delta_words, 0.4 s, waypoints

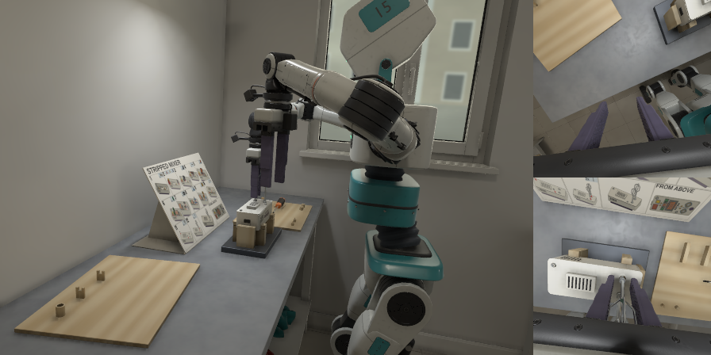R -20 323 1314, 1 100 -1, 25 1 97, 30. L 26 178 872, 0 100 1, 51 -1 86, 55. Base. Camera 486, 1 20 98, 100 -6 0

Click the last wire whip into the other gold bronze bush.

R right 2 down 15 near 1 tipright 1 close 10 L right 0 B500500500
